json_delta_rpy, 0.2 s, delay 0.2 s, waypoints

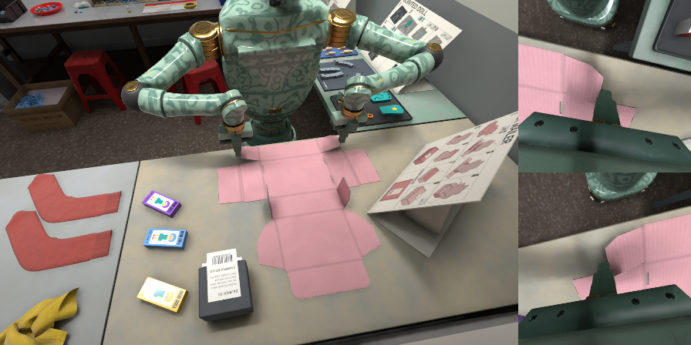R 400 -184 41, 0 -1 -100, 0 100 -1, 0. L 397 212 38, 0 2 -100, 1 100 2, 0. Base. Camera 989 -171 681, -60 6 -79, 15 99 -3

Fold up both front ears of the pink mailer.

{"right": {"position": {"x": 0.8, "y": -8.2, "z": -20.0}, "rotation": {"roll": 1.4, "pitch": -0.2, "yaw": 0.6}}, "left": {"position": {"x": -0.8, "y": 8.2, "z": -20.0}, "rotation": {"roll": -1.2, "pitch": -0.4, "yaw": 0.4}}, "base": {"forward": -0.4, "left": 0.7, "turn_left": 0.1}}
